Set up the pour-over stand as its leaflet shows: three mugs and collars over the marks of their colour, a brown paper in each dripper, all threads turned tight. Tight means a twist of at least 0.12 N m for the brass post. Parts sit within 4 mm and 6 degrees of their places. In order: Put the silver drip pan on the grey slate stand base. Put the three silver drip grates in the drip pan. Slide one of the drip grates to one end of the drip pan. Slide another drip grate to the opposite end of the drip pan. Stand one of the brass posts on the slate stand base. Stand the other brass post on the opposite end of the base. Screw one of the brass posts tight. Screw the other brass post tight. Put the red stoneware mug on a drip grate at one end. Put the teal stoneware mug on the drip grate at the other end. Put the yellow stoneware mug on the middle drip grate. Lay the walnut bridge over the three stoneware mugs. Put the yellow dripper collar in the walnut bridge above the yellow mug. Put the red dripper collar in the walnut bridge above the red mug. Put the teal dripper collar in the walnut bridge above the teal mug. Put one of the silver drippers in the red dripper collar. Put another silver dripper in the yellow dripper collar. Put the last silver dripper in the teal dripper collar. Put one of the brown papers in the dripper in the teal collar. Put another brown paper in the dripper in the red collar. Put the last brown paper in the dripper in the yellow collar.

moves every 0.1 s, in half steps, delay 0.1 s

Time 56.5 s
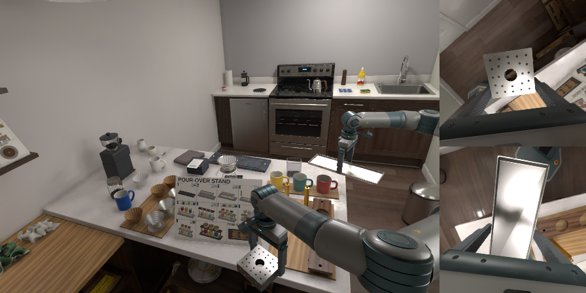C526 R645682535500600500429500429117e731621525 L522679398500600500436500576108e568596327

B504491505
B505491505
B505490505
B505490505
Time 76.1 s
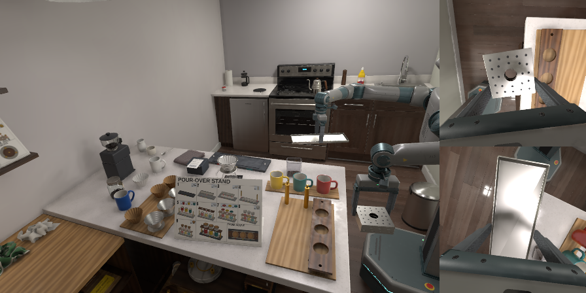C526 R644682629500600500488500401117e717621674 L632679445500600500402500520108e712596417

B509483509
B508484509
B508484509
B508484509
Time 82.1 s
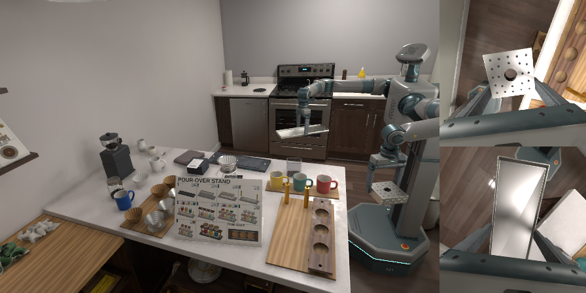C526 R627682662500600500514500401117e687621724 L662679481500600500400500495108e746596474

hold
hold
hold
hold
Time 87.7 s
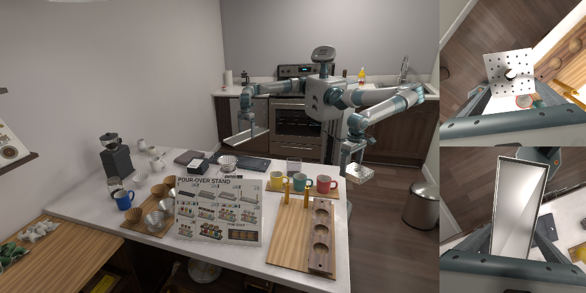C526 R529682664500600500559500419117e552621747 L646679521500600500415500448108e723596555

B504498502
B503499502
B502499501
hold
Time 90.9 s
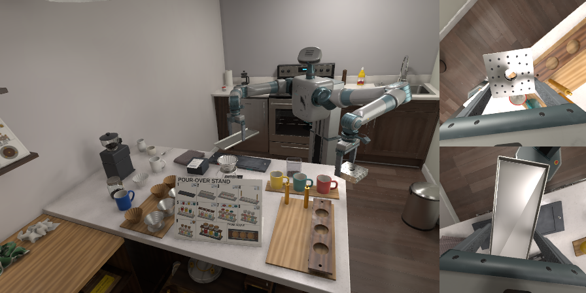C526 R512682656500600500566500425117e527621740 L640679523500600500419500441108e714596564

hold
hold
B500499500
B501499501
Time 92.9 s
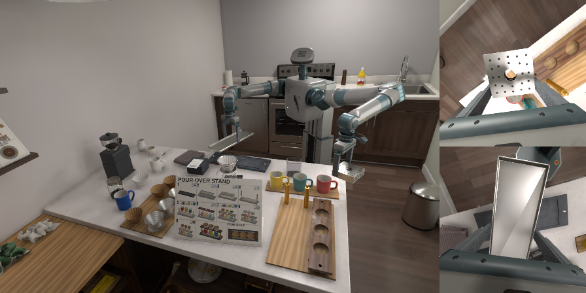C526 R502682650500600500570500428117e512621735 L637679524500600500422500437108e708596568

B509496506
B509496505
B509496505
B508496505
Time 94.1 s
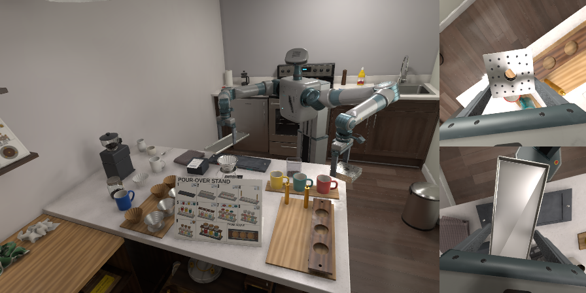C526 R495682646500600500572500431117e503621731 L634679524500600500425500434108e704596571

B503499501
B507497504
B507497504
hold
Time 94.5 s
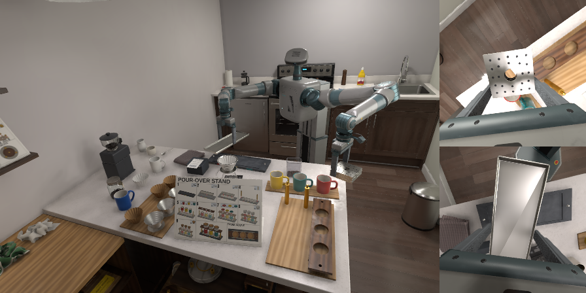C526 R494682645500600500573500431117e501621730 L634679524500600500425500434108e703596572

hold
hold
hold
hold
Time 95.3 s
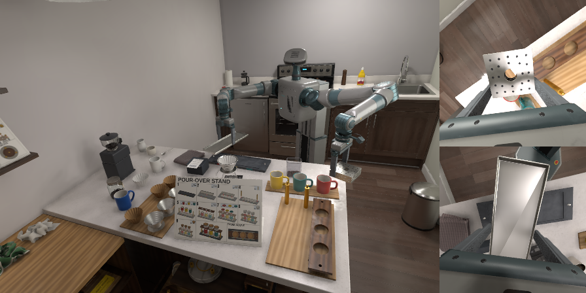C526 R493682645500600500573500431117e501621730 L633679524500600500425500434108e703596572

hold
R513508509500510500500
R523520514500520500500
R539538521500532500500
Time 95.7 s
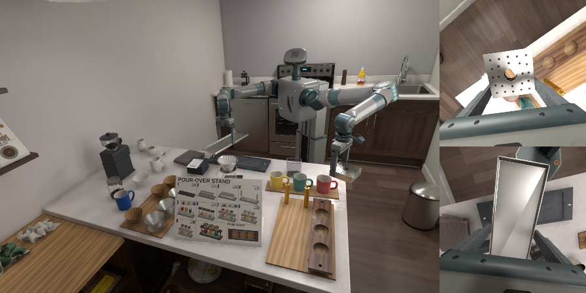C526 R494683645500600500571500430117e501622731 L633679524500600500425500434108e703596572

R546546525500538500500
R554552528500542500500
R556554530500546498500
R558556530500546498500
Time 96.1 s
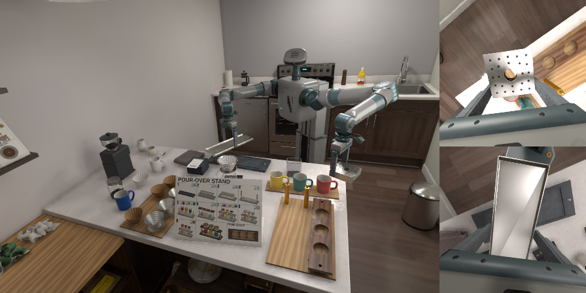C526 R501690648499600500555500416117e499627734 L633679525500600500425500434108e703596572

R558556530500548498500
R558556528500546500500
R558556528500546500500
R554552528500544500500
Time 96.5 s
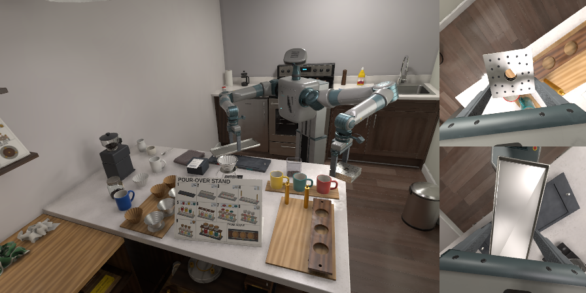C526 R511701653499600500528500404117e499633737 L633679524500600500425500434108e703596572

R550548525500540498500
R539540521500530498500
R527532516500520498500
R515524509500512500500
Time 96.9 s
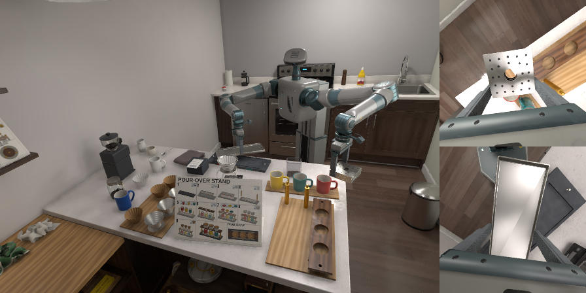C526 R517708656500600500509500400117e499638739 L633679525500600500425500434108e703596572

R508516507
hold
hold
hold
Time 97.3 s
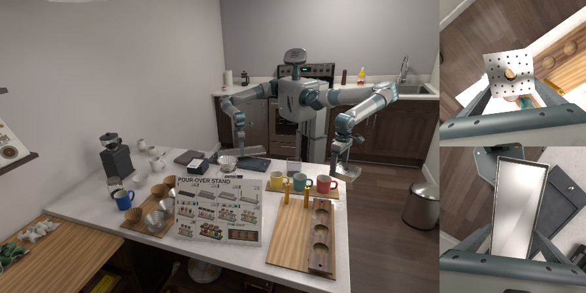C526 R518711656500600500507500400117e499640739 L633679524500600500425500434108e703596572

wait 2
R496496494500508500500
R493498485500518498500
R490498475502530498500
R486498471502538498500
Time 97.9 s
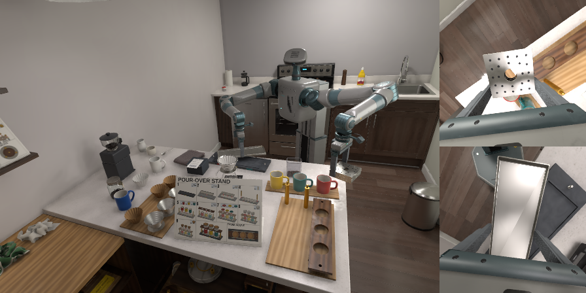C526 R517711654501600501499501400117e499640737 L633679525500600500425500434108e703596572

R484498467502542498500
R484498465502544496500
R484498465502544496500
R482496465502544496500
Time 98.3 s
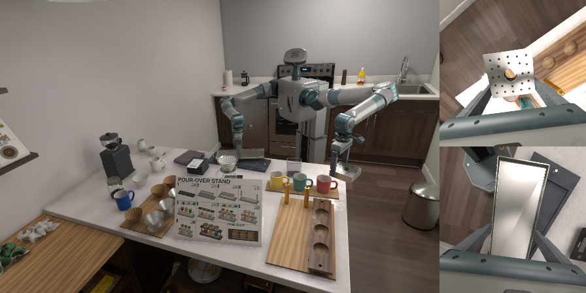C526 R515711649503600502478503402117e501641732 L633679524500600500425500434108e703596572

R486496469502538498500
R488498475502530498500
R495506486500518500500
R496514496500510500500
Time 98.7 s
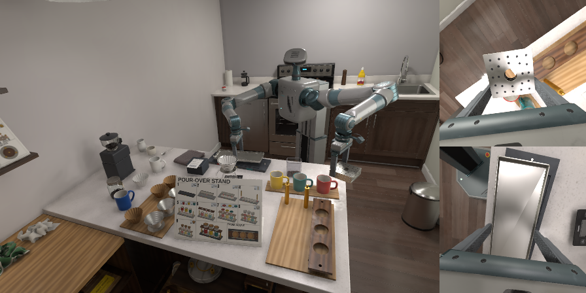C526 R512712644505600503459505409117e503641727 L633679524500600500425500434108e703596572

R500518500
R500518502
R498512502
R494506504
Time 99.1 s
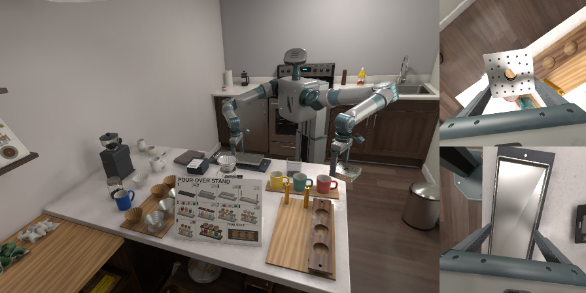C526 R512715643505600503457505410117e504643727 L633679525500600500425500434108e703596572

R490502501
R488502501500500502500
R492504499502500504500
R496506498500500506500
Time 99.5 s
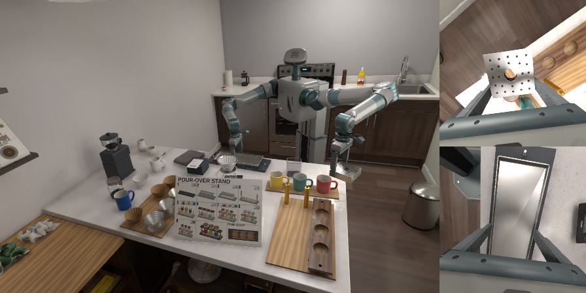C526 R511716643505600503457505410117e504643726 L633679525500600500425500434108e703596572

R498508500498500506500
R502508500494500506500
R502506502492500505500
R504506504
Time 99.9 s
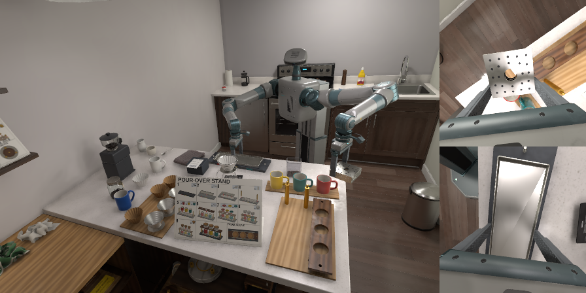C526 R510717643501600502457502410117e504644727 L633679525500600500425500434108e703596572

hold
R504500504498500500500
hold
hold
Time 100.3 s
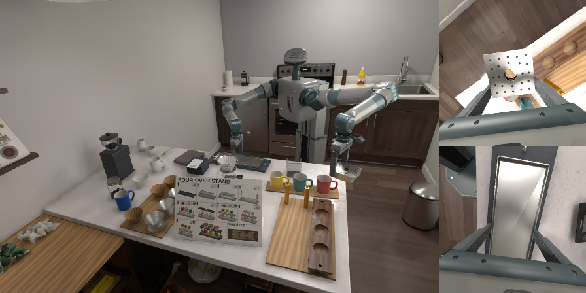C526 R511718643500600500457500410117e503644728 L633679524500600500425500434108e703596572

hold
R502496504
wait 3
R500496502500500500511 L480496523500498500500
R500492502 L457496543498496500500
R502468506 L427496569498492500500
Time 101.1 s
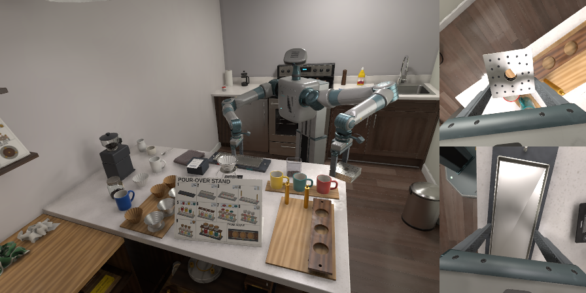C526 R511718643500600500457500410128e503644728 L632679526500600500426500433108e702596571

R501442514 L408496586500490500500
R501416540 L397496595500490500500
R503404570 L393496599500488500500
R502398594 L393496601500488500500
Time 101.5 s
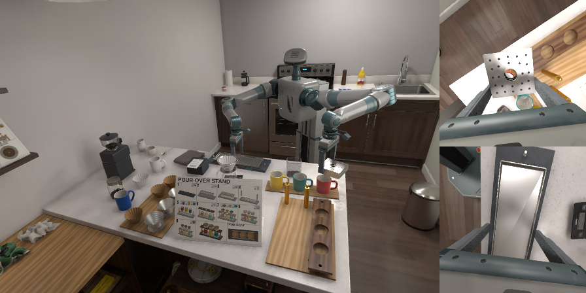C526 R511709646500600500457500410128e501638733 L618679538501600500429500429108e696602566

R503398608 L393498603500488500500
R500400612 L393500601500490502500
R502400614 L393504599500490502500
R502402612 L393508599500488502500e359684456
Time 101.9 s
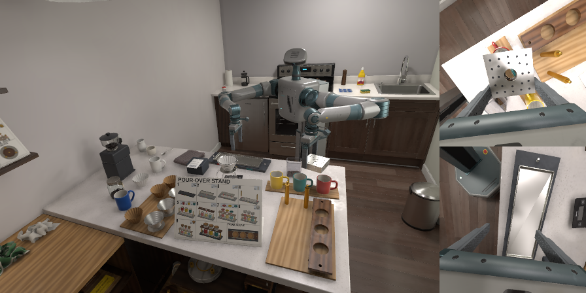C526 R511693662499600499457499410128e496629748 L601680554500600500434500425108e683621557

R502400614 L393510599500488500500e346660467
R502402614 L393514599500488500500e345610477
R502400614 L391516601500490500500e347566486
R502404612 L391520601500490500500e356536490
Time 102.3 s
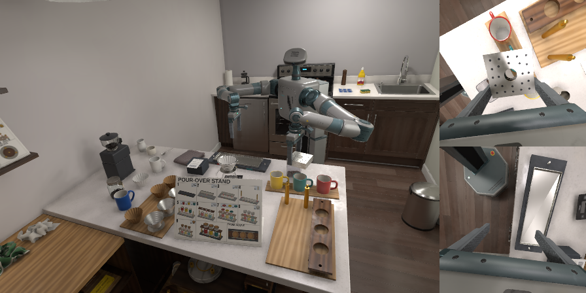C526 R511678678499600499457499410128e494620764 L584682569500600500439500421108e660642553

R503408604e506438591 L393522601500490500500e358514496
R502426586e511434579 L395526597500488500500e366500501
R504444564e510442559 L397530597500488500500e367490505
R503464542 L397534595500488500500e369500513
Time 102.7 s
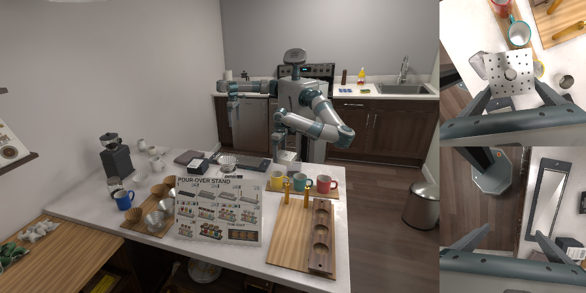C526 R511664695499600499457499410128e495611778 L564687586500600500445500417108e639643552

R502478526 L397538595500490500500e368496519
R501488516 L397540595500490500500e366508529
R501492512 L397540595500490502500
L397540595500488502500
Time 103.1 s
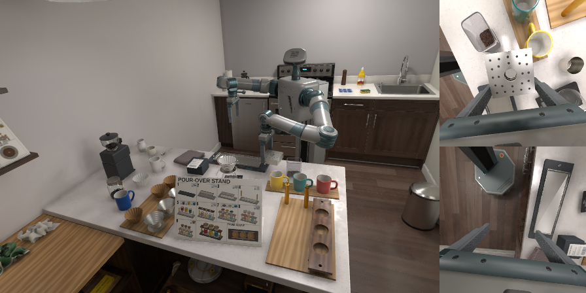C526 R511661698500600500457500410128e496608781 L548694600501600500450501413108e618644556

L399540595500488502500
L406548590500490500500
L418554579498492500500
L444556554
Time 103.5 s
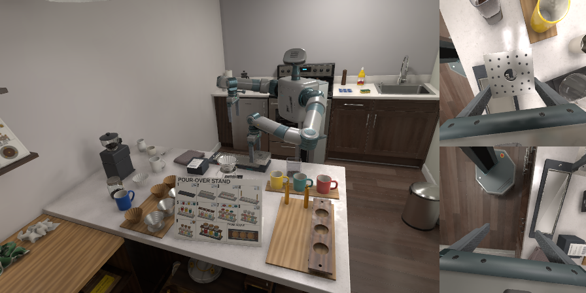C526 R511661699500600500457500410128e496608781 L534701613500600500455501411108e599650565

L470552530
L491538511
L502524504
L502510500
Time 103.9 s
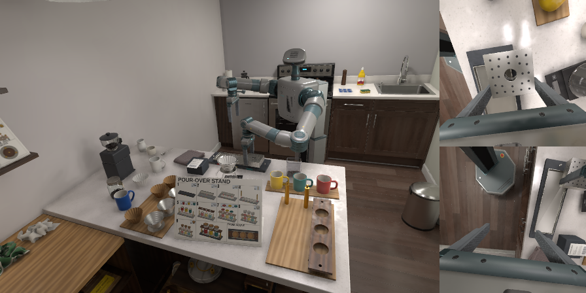C526 R511661699500600500457500410128e496608781 L528709618500600500456500410108e596654568

hold
hold
hold
hold
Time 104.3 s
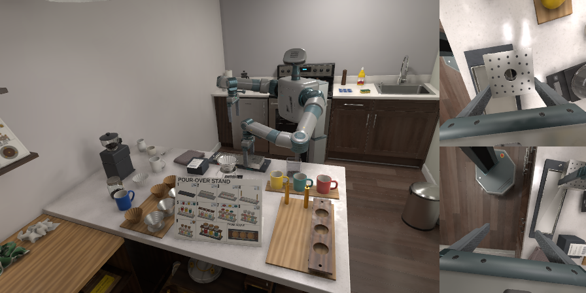C526 R511661699500600500457500410128e496608781 L528710618500600500456500410108e596654568

L504496502
hold
L502496502500498500500
hold
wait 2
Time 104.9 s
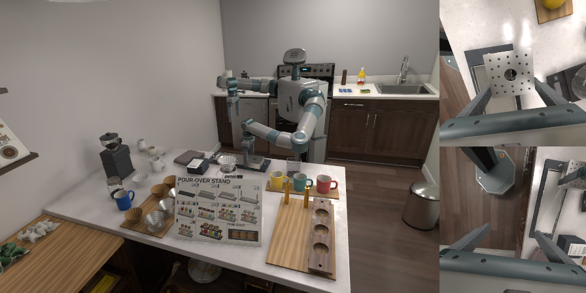C526 R511661699500600500457500410128e496608781 L528710618500600500457500410108e596655568

hold
hold
R504498500 L502496500
hold
hold
L502496500
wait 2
L482496525500500498500
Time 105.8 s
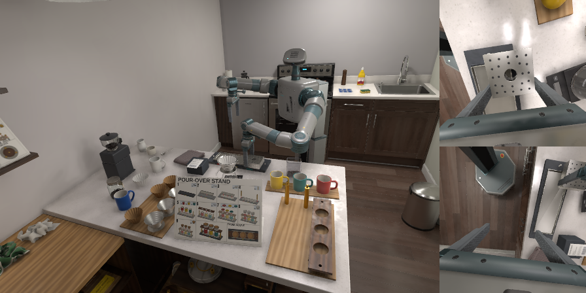C526 R511661698500600500457500410128e496608781 L528710618500600500457500410108e596655568

L461496549502500498500
L434494582504502496500
L417494601504502496500
L408494612504500496500
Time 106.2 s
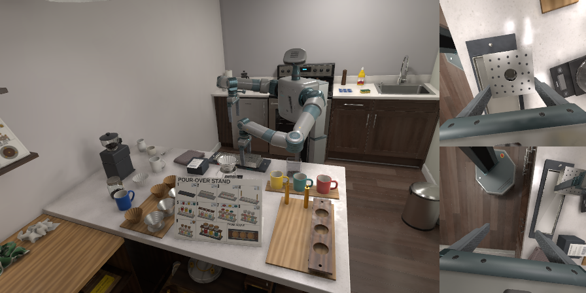C526 R511661698500600500457500410128e496608781 L520710627502600502456503410108e586656575

L406494612504500496500
L417494601504500498500
L432496584504500498500e427494575
L458504553e457496547
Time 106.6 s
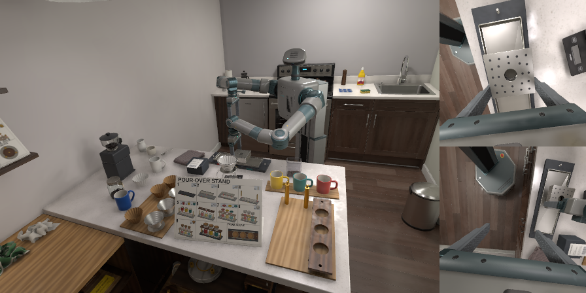C526 R511661699500600500457500410128e496608781 L506710644504600504457506410108e570656589

L480512529
L495518510
L500520500
L500516496
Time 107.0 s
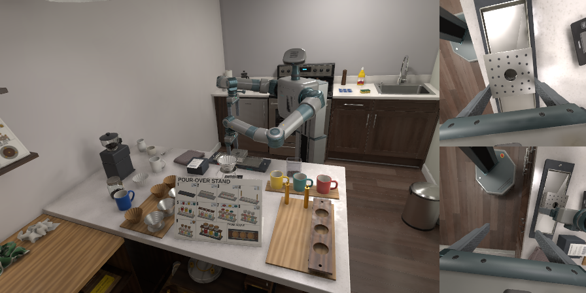C526 R511661698500600500457500410128e496608781 L503714647504600505457506410108e568657592

R502498500 L499510492
L498506494496500502500
L500506496492500503500
L504506500490500505500
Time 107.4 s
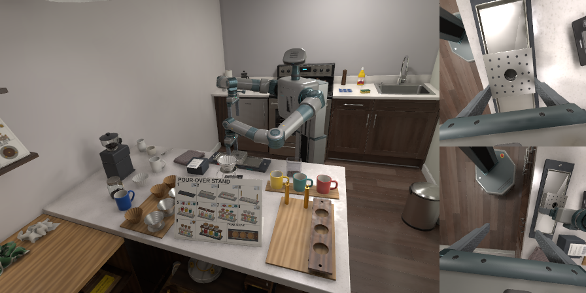C526 R511661698500600500457500410128e496608781 L503715646503600504457505410108e568657592

L504506502
hold
L504502502498500500500
L504500502
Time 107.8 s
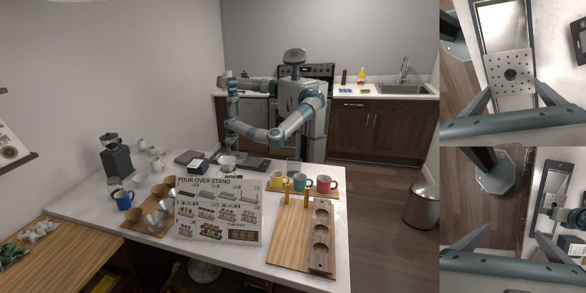C526 R511661698500600500457500410128e496608781 L503716646500600500457500410108e568657593

hold
hold
L502496500500500500500
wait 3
R502472500 L502496500500500500510
R502446500 L502494500500500500509
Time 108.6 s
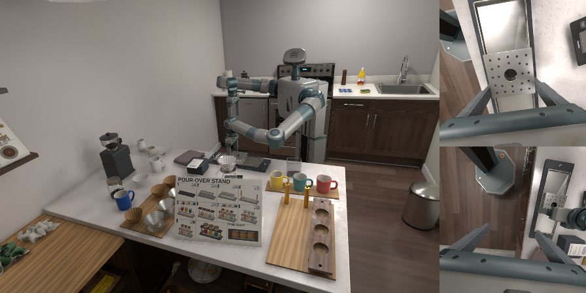C526 R511659698500600500457500410128e496608781 L503716646500600500457500410118e568657593

R504434500 L504474500
R504442500e508460499 L508450501500500500504
R504458500e508464501 L520434493e499462484
R502472500 L533434486500500500506e510444467
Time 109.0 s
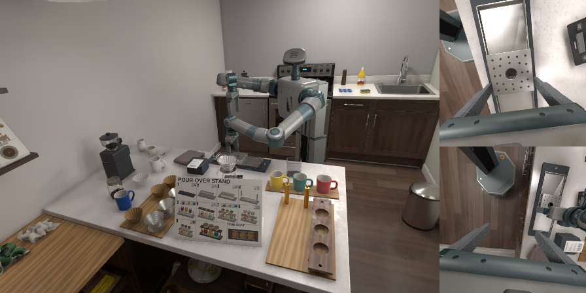C526 R511651699500600500457500410128e497601780 L503710646500600500457500410121e568655592

L541452481e519452461
L539468481500500500500
L531484486
L521492491
